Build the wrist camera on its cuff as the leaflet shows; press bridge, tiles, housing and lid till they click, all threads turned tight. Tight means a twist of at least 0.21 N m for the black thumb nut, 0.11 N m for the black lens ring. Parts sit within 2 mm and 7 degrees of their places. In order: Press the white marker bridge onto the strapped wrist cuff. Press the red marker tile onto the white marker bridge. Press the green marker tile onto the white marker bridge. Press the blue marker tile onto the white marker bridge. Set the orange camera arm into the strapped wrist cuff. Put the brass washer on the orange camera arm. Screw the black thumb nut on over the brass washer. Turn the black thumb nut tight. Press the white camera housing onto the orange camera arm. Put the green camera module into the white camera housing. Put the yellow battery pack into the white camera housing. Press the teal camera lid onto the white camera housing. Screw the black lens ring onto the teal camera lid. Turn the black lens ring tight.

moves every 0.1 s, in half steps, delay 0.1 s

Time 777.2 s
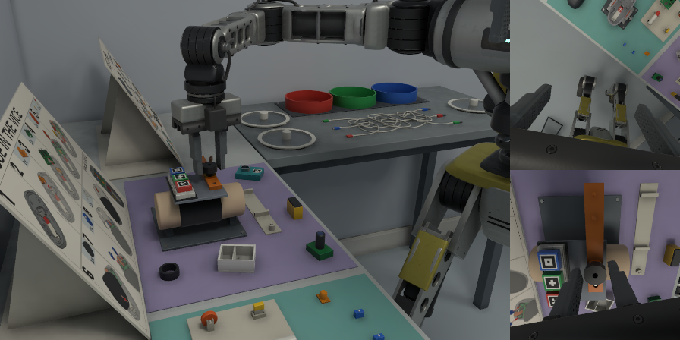C524 R482584444500600500573500569034e508527511 L574517361500600500433500574110e643475346

R500500500500378500500e499494502
R500500500500378500500
R500500500500378500500
R500502500500378500500
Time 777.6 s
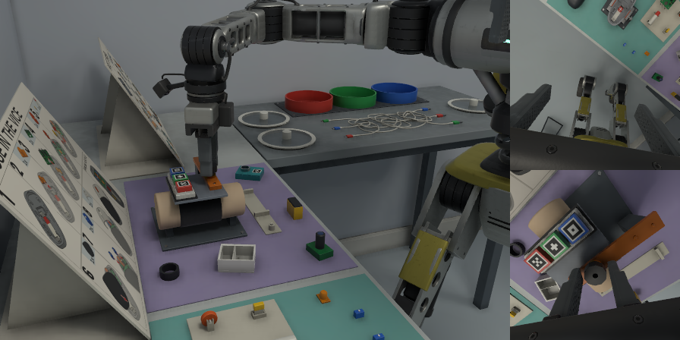C524 R482584444500600500492500600034e508527511 L574517361500600500433500574110e644475346

R500500500500384500500
R500500500500416500500
R500500500502452501500
R500500500500478500500
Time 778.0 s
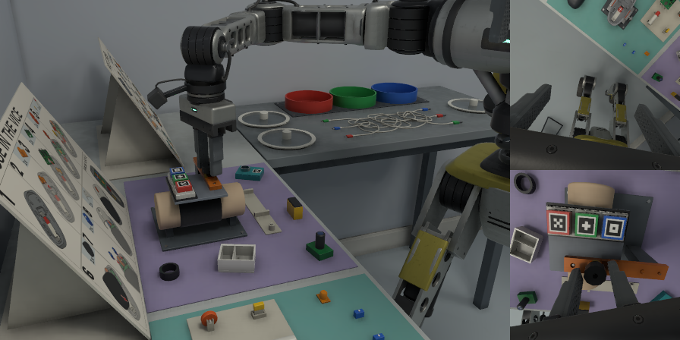C524 R482584444500600500434500576034e508527511 L574517361500600500433500574110e643475346

hold
R500500500500500500500
hold
R500500500500500500466
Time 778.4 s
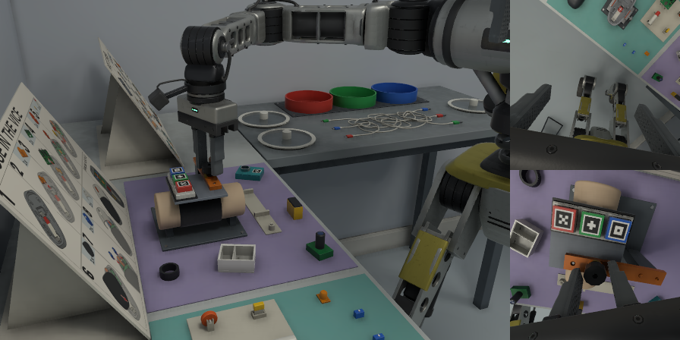C524 R482584444500600500432500573034e508528511 L574517361500600500433500574110e643475346

hold
hold
hold
R500500500500510500500
R500500500500550500500
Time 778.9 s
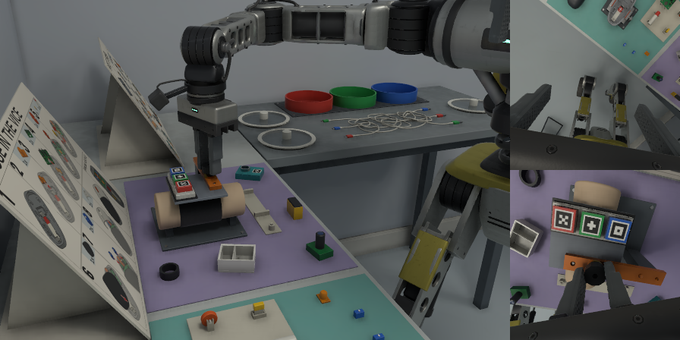C524 R482584444500600500432500574025e508528511 L574517361500600500433500574110e643475346

R500500500500594500500e499494502
R500500500500616500500
R500500500500622500500
R500500500500622500500
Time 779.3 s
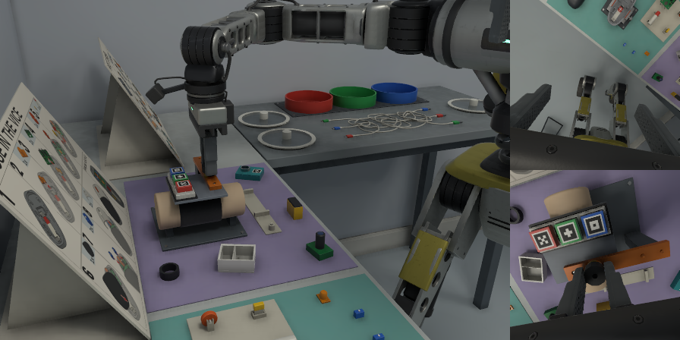C524 R482584444500600500494500600025e508527511 L574517361500600500433500574110e643475346

R500500500500622500500
R500500500500622500500
R500500500500622500500e499494502
R500500500500622500500
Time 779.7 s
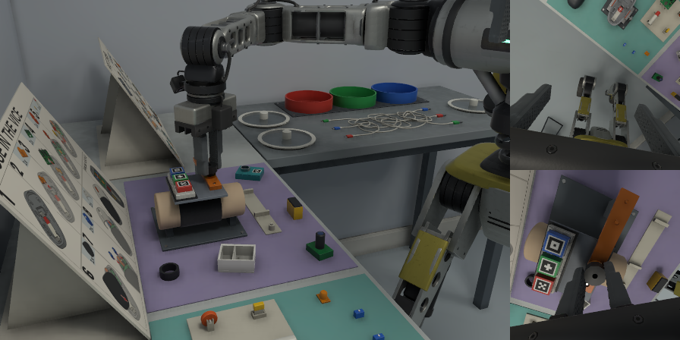C524 R482584444500600500575500567025e508527511 L574517361500600500433500574110e643475346

R500500500500622500500
R500500500500622500500
R500500500500622500500
R500500500500622500500
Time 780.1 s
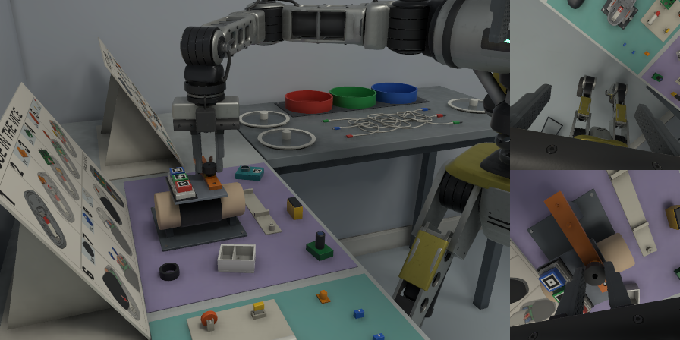C524 R482584444500600500599500483025e508527511 L574517361500600500433500574110e643475346

R500500500500622500500
R500500500500622500500e499494502
R500498500500620500500
R500498500500620500500
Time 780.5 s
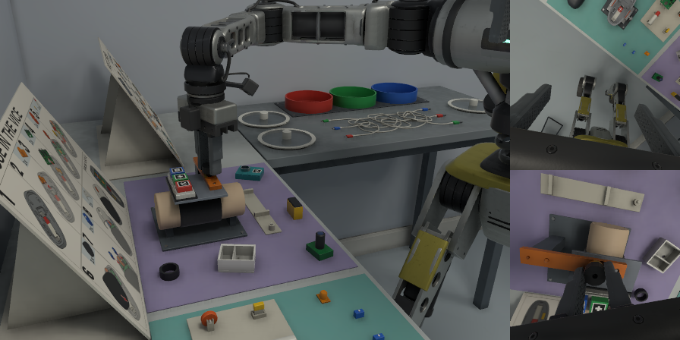C524 R482584444500600500558500418025e508527511 L574517361500600500433500574110e643475346

R498498499500622500500
R498498499500622500500
R500498500500622500500
R500498500500622500500
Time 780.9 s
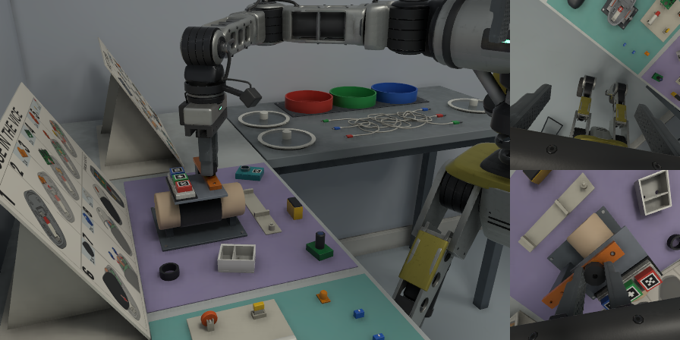C524 R482584444500600500473500404025e508528511 L574517361500600500433500574110e643475346

R500498500500622500500e498492499
R500498500500622500500
R500498500500616500500
R500498500500586500500
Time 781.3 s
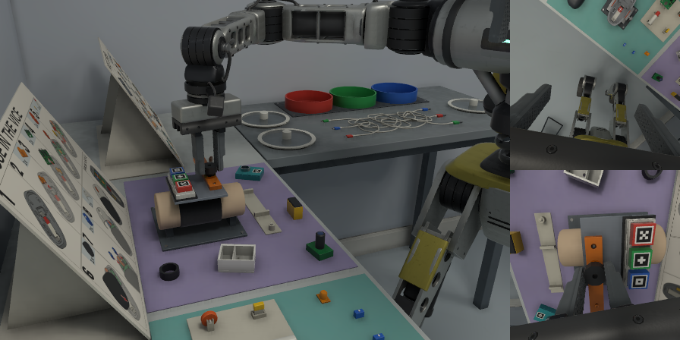C524 R482584444500600500404500472025e508527511 L574517361500600500433500574110e643475346

R500498500500550500500
R500498500500522500500
hold
hold
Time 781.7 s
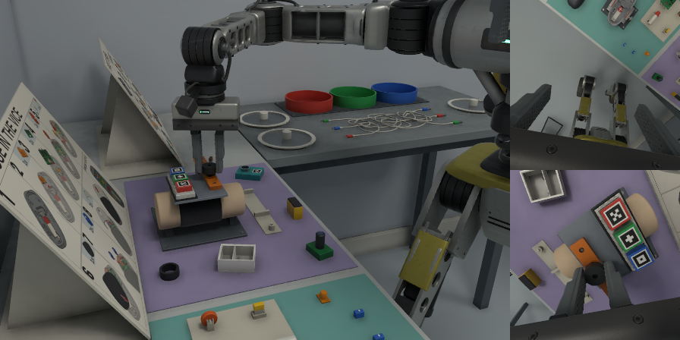C524 R482584444500600500400500505025e508527511 L574517361500600500433500574110e643475346

R500498500500500500510
R500498500500500500509
R500500500500492500500
R500500500500450500500
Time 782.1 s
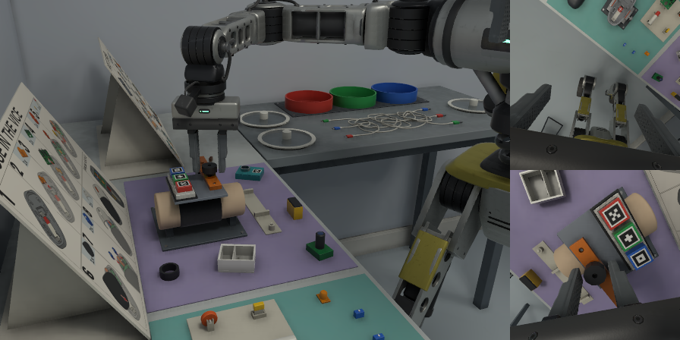C524 R482583444500600500400500504034e508527511 L574517361500600500433500574110e643475346

R500500500500404500500
R499500502500384500500
R499502502502380501500
R500502500502378501500e498492499
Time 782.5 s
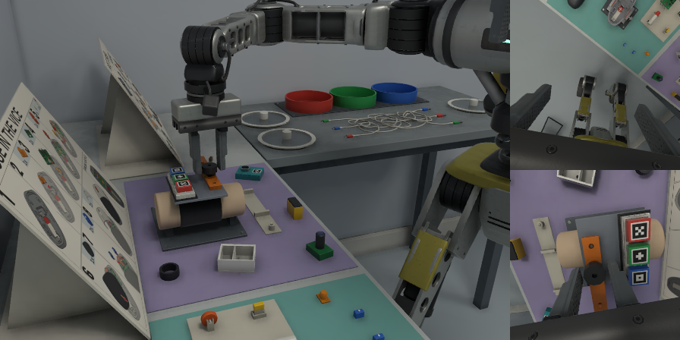C524 R482583444500600499414500450034e508528511 L574517361500600500433500574110e643475346

R503500499500378500500
R500498500500378500500
R499500502500378500500
R500500500500378500500
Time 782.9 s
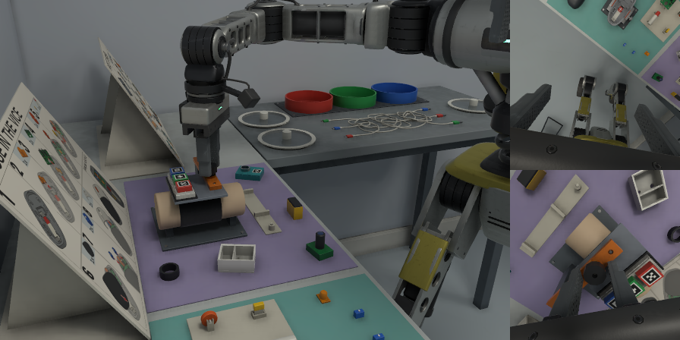C524 R482584444500600500497500400034e508527511 L574517361500600500433500574110e644475346

R500500500500378500500
R500500500500378500500
R500500500500380500500
R500500500500380500500e499494502
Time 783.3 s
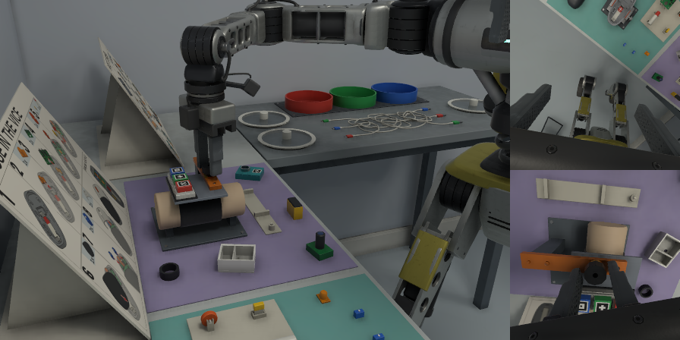C524 R482584444500600500576500435034e508528511 L574517361500600500433500574110e644475346

R500500500500378500500
R500500500500378500500
R500500500500378500500
R500500500500378500500
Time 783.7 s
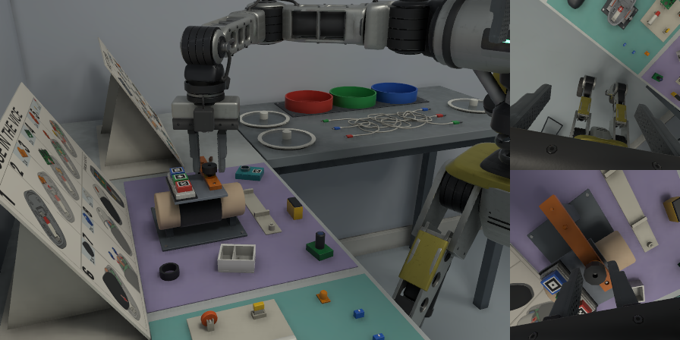C524 R482584444500600500598500519034e508527511 L574517361500600500433500574110e643475346

R500500500500378500500
R500500500500378500500
R500500500500380500500e499494502
R500500500500380500500
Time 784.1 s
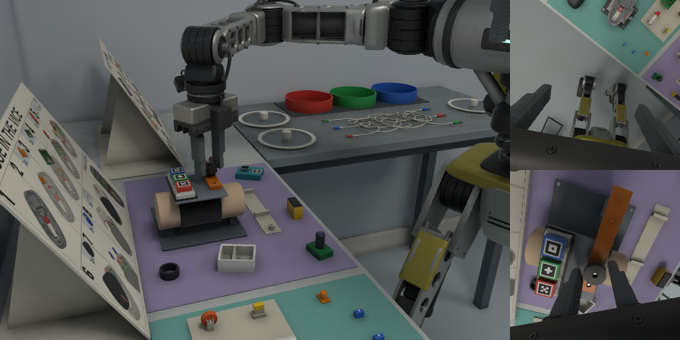C524 R482584444500600500546500589034e508527511 L574517361500600500433500574110e643475346

R500500500500378500500
R500500500500378500500
R500500500500384500500
R500500500500416500500
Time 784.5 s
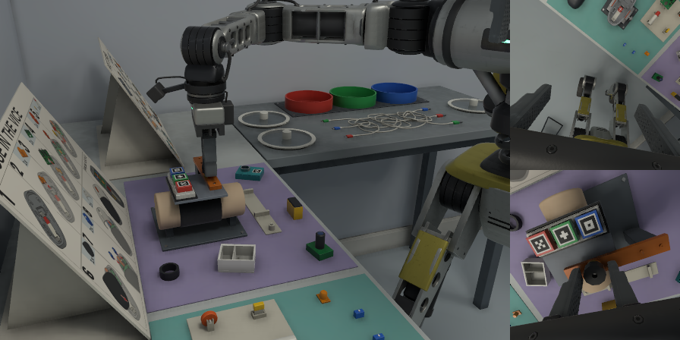C524 R482584444500600500460500592034e508527511 L574517361500600500433500574110e643475346

R500500500502452501500
R500500500502478501500
hold
hold
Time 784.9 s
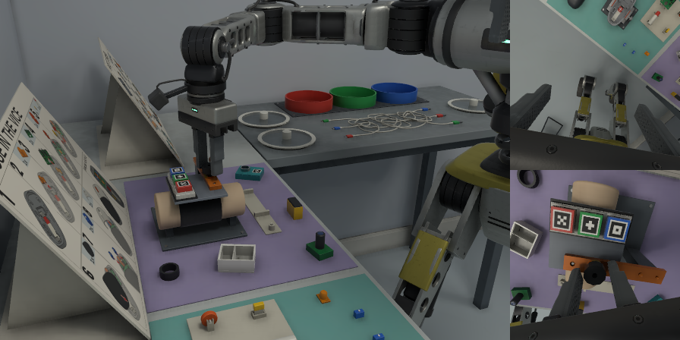C524 R482584444500600500432500574034e508528511 L574517361500600500433500574110e643475346

R500500500500502500466
hold
hold
hold
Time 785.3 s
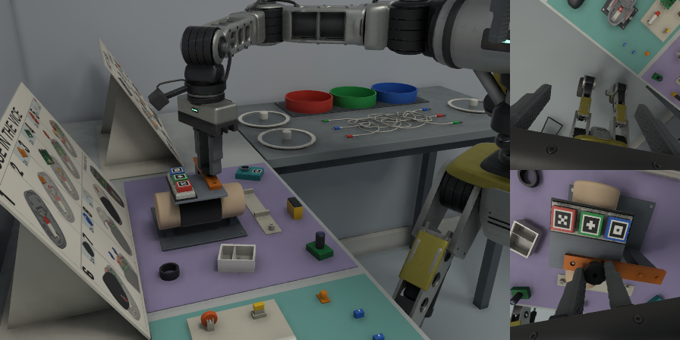C524 R482584444500600500433500574025e508528511 L574517361500600500433500574110e643475346

R500500500500508500500
R500500500500550500500
R500500500500594500500e498492499
R500500500500616500500
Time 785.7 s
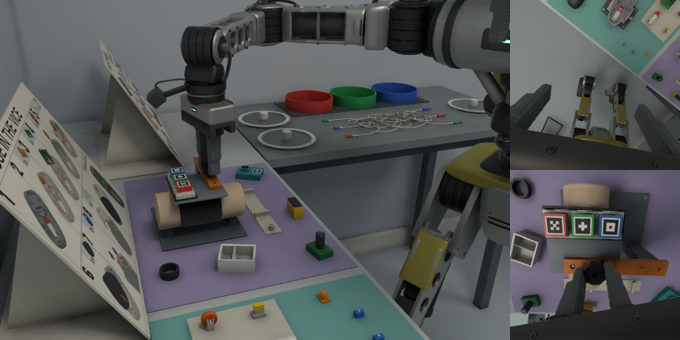C524 R482584444500600500453500588025e508528511 L574517361500600500433500574110e643475346

R500500500500620500500
R500500500500622500500
R500500500500622500500
R500500500499622502500
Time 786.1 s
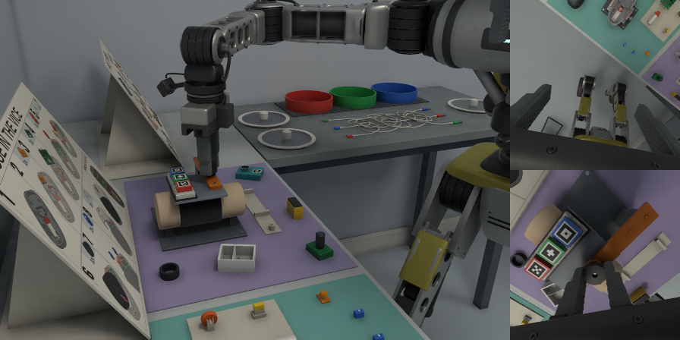C524 R482584444500600500539500592025e508527511 L574517361500600500433500574110e643475346

R500500500499622502500
R500500500499622502500e499494502
R500500500499622502500
R500500500499622502500
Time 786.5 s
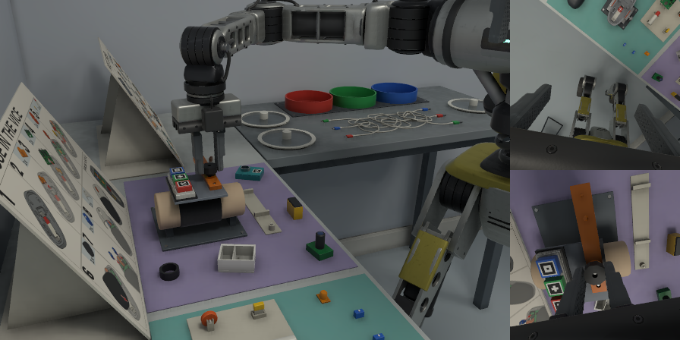C524 R482584444500600500599500516025e508527511 L574517361500600500433500574110e643475346

R500500500500622500500
R500500500500622500500
R500500500500620500500
R500500500500620500500
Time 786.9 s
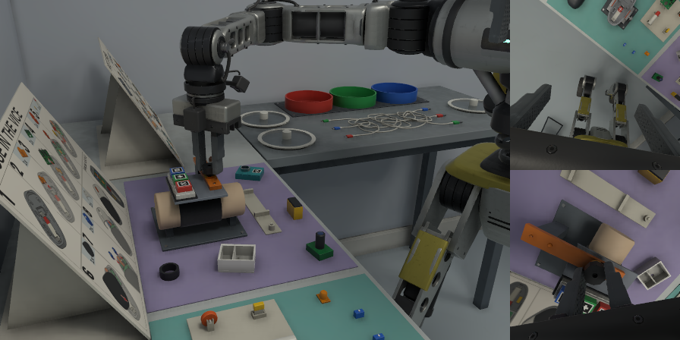C524 R482584444500600500574500433025e508528511 L574517361500600500433500574110e644475346

R500500500500622500500e498494499
R500500500500622500500
R500500500500622500500
R500498500500622500500
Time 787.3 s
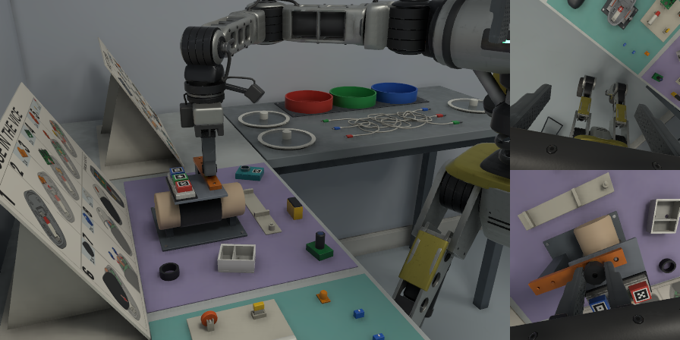C524 R482584444500600500494500400025e508527511 L574517361500600500433500574110e643475346

R500498500500622500500
R500498500500622500500
R500498500500620500500
R500498500500612500500e498492499
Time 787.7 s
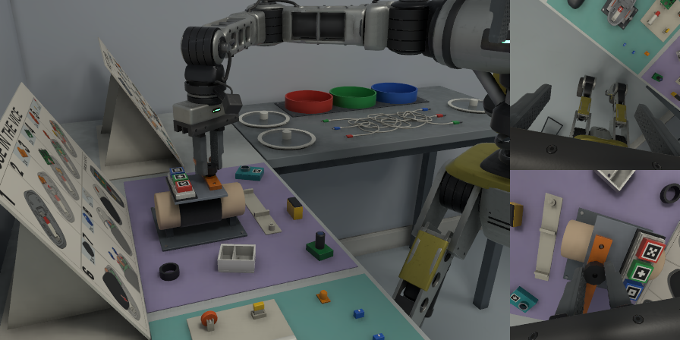C524 R482584444500600500426500433025e508528511 L574517361500600500433500574110e643475346

R500498500500598500500
R500498500500562500500
hold
hold
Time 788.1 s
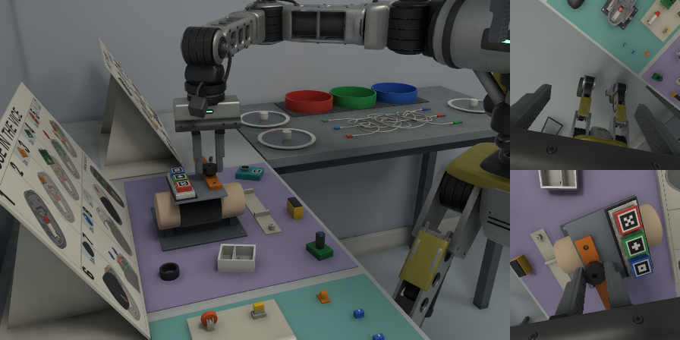C524 R482584444500600500401500483025e508527511 L574517361500600500433500574110e643475346

R500498500500504500500
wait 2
R500498500500502500510
R500498500500502500509
R500498500
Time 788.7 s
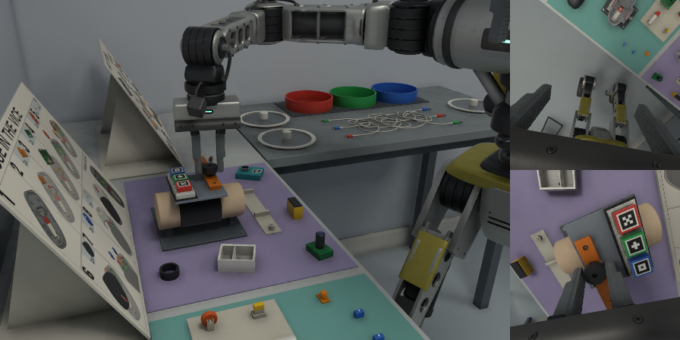C524 R482584444500600500401500484035e508527511 L574517361500600500433500574110e643475346

R501490498500500500500
R502476494500496500500
R508466484500478500500
R514464469500460500528
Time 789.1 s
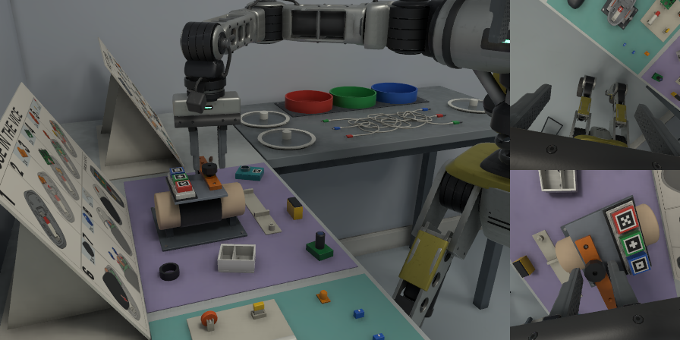C524 R482580443500600500402500482034e508526510 L574517361500600500433500574110e643475346

R519476454500444500500
R523492443500432500500
R525508439500426500500
R525518439500426500500
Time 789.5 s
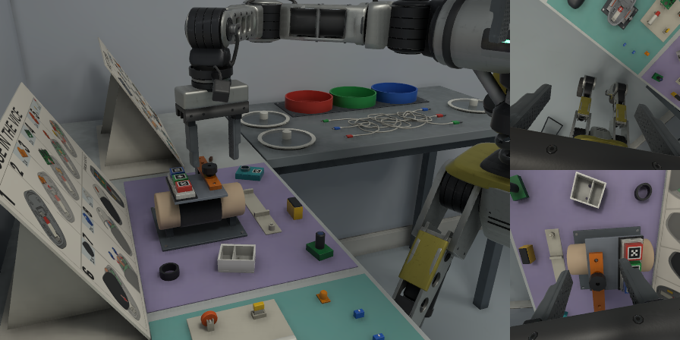C524 R487576432500600500419500441062e505526501 L574517361500600500433500574110e643475346

R525524439500426500500
R524532441500428500500
R520552446500434500500
R520570452500442500500e496522452
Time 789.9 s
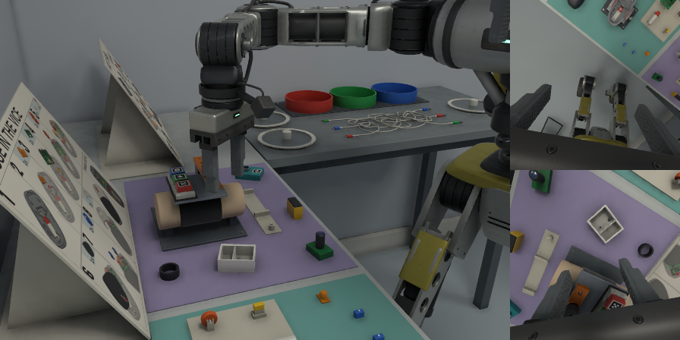C524 R491581421500600500455500411062e503527492 L574517361500600500433500574110e643475346

R516574463500456500500e499520463
R510566474499468502500
R506550483500478500500
R504532489498486499500
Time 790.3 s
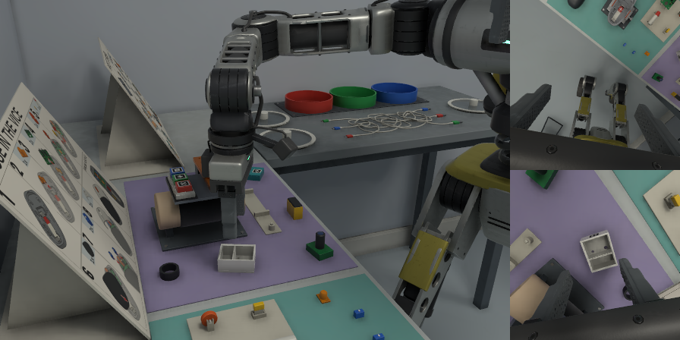C524 R495597412500600501491501400062e503533483 L574517361500600500433500574110e643476346

R502516494
R501504498500498500500
hold
hold
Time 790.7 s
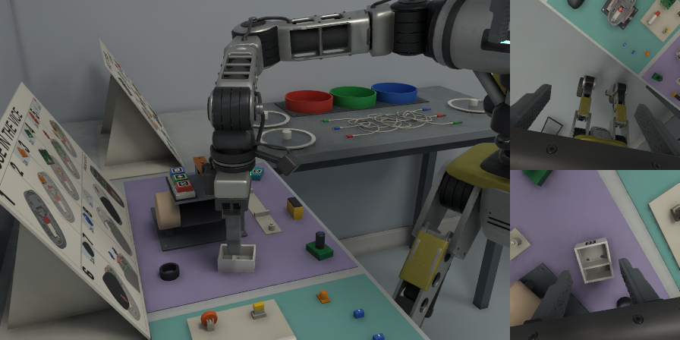C524 R495600411500600500495500400062e503534482 L574517361500600500433500574110e643476346

R500514500
R502528501
R502534501
R500530500
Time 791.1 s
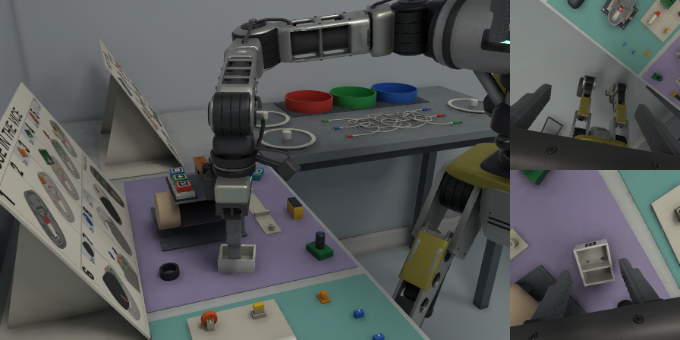C524 R495603411500600500495500400062e503535482 L574517361500600500433500574110e643476346

R498524499
R500520500
R500512500
R500506500
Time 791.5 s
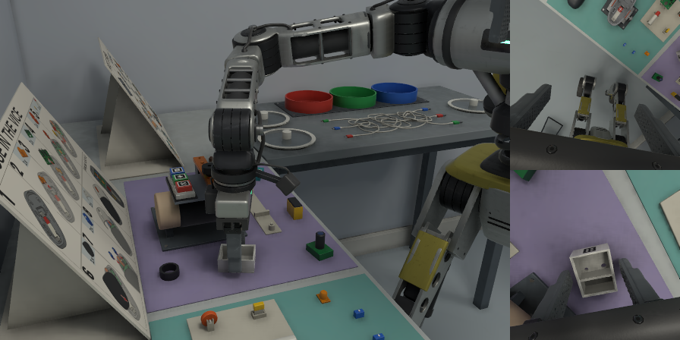C524 R495608411500600500495500400062e503538481 L574517361500600500433500574110e643476346

hold
hold
R500500500499500502460
R500500500499500502460
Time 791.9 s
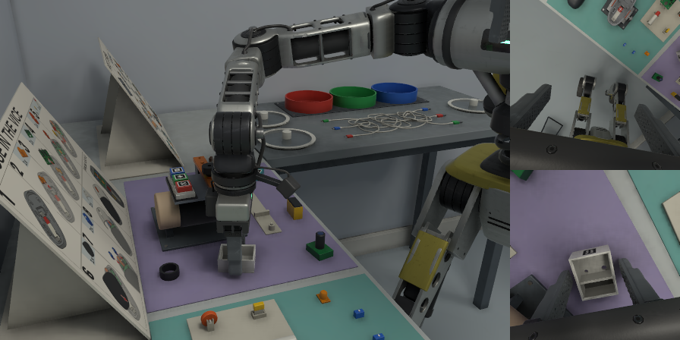C524 R495609411500600500495500400062e504538481 L574517361500600500433500574110e643476346

R500500500500500500460
R500500500500500500490
R500496500500500500490
R500486500500500500490
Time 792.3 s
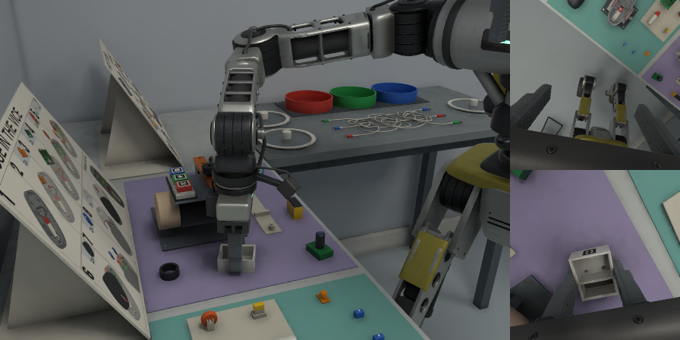C524 R495609411500600500495500400045e504538481 L574517361500600500433500574110e643476346

R499470502
R497450509500498500500
R493434519500496500500
R491416524501494498500
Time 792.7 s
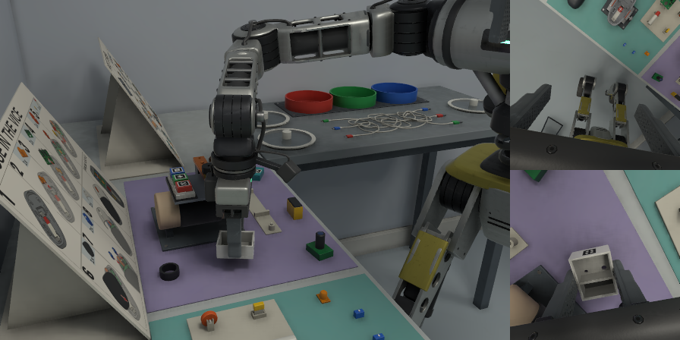C524 R494599413499600500497500400045e503534484 L574517361500600500433500574110e643476346

R488406532501494498500
R484406543500490500500
R479416556500488500500
R472432571501486498500
